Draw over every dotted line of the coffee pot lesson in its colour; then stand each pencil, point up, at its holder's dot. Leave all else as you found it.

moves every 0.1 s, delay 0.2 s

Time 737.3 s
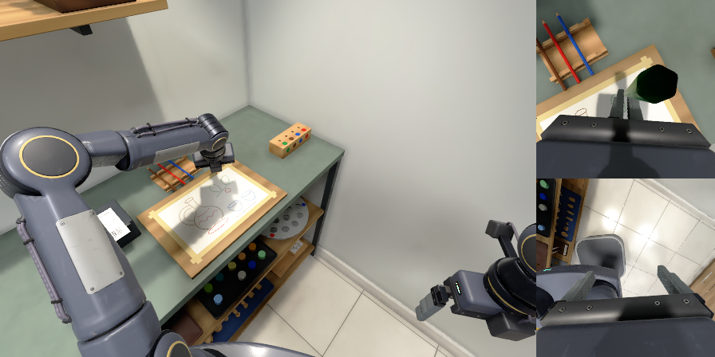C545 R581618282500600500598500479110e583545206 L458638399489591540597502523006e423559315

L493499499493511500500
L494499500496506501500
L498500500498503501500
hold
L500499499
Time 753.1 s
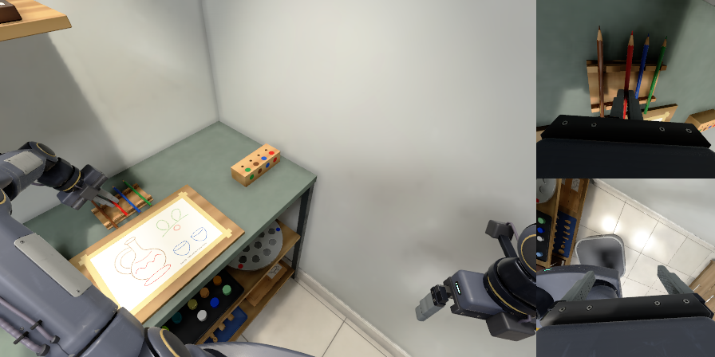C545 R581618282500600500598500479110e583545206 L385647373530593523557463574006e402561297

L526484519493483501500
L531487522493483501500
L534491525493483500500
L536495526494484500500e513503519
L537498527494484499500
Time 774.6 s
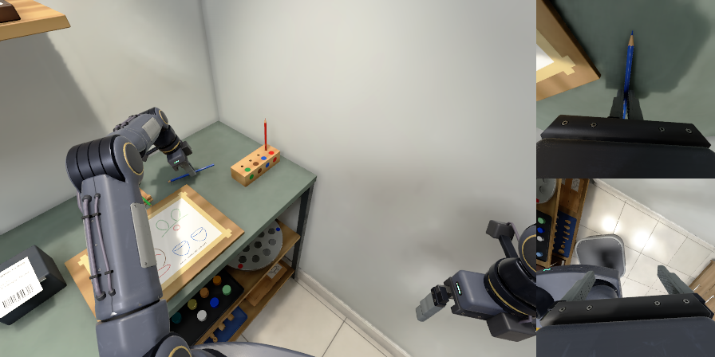C545 R581618282500600500598500479110e583545205 L435653410530595512465500594006e432572330

L500501499506501486500
L501501499506501486500
L500500499505500486500
L500500499505500486500
L500500499506500486500
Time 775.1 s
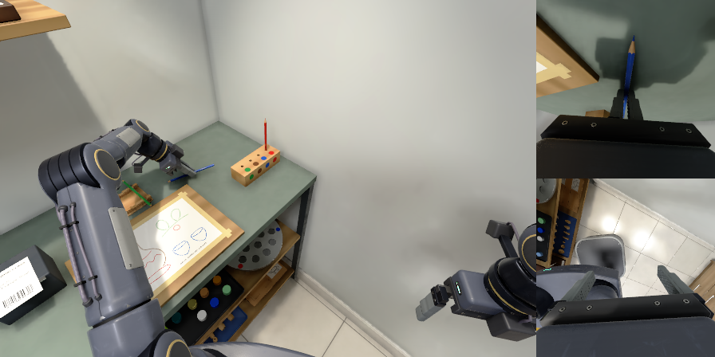C545 R581618282500600500598500479110e583545205 L436653410553582520465500594006e422575328

L501499499506500486500
L501499499505501486500
L501500499504501488500
L500500499503500492500
L500500499500500501500
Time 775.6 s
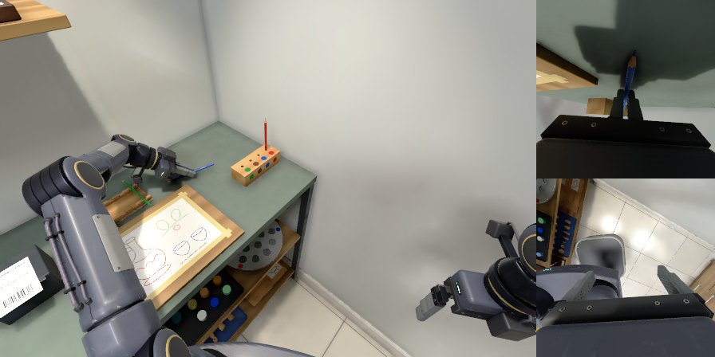C545 R581618282500600500598500479110e583545206 L436653410572564527465500594006e413581326

L500501499496501511500
L500499499494500516500
L500498499494500518500
L499499498494500518500
L500500498494500517500
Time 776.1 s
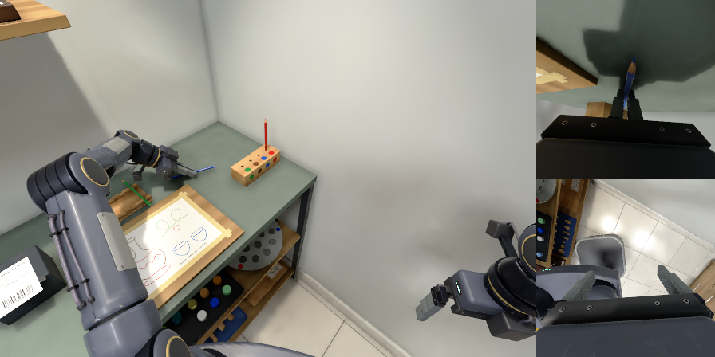C545 R581618282500600500598500479110e583545205 L436653410563574524465500594006e415580326

L500499499495500514500
L500499499497500509500
L499500499498500505500
hold
hold
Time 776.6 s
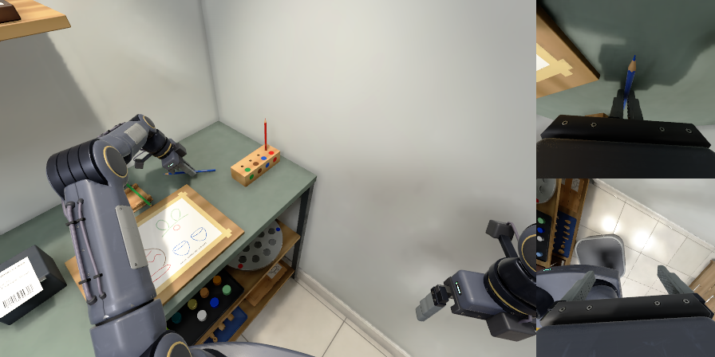C545 R581618282500600500598500479110e583545205 L436653410543589517465499594006e425574328

hold
L499494499
L500487499
L501480498499501502500
L502478498499503504500
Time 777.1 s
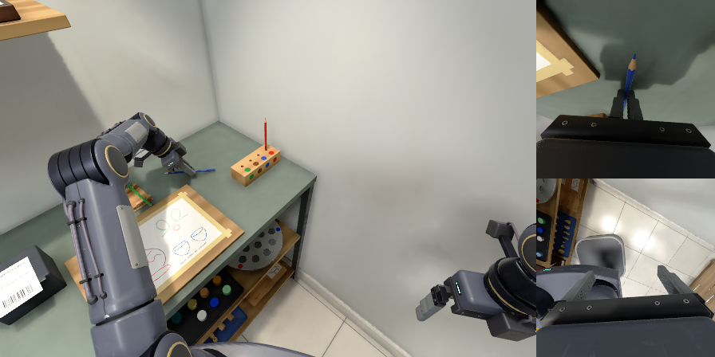C545 R581618282500600500598500479110e583545205 L435651410542589516465500594006e426573328

L503478497498508509500
L504479496496512513500
L507478496496515517500
L510477496497517519500
L513476496498518519500
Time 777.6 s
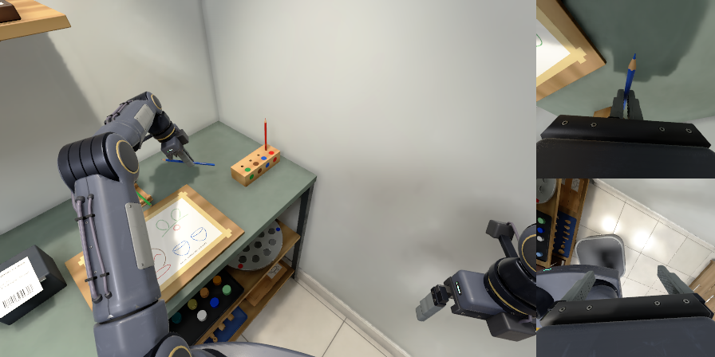C545 R581618282500600500598500479110e583545205 L437640409529595507478500598006e432570329

L515477496499518520500
L517479496500517520500
L519479497501517519500
L520480498503517519500
L522482499504517519500
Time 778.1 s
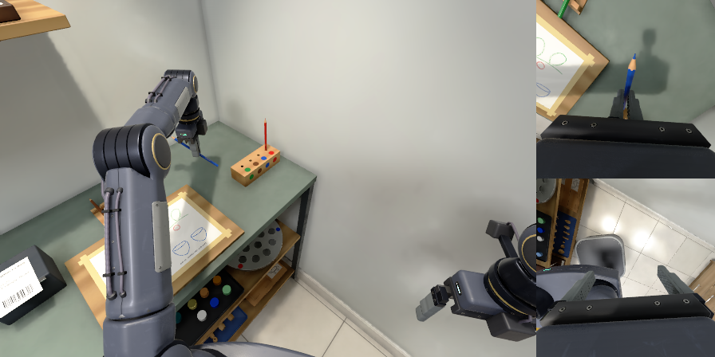C545 R581618282500600500598500479110e583545205 L445628407494600501511500599006e447565329

L524483499505517519500
L525484500507518518500e522484484
L526484501508518518500
L527486501509517517500
L528488502510517516500
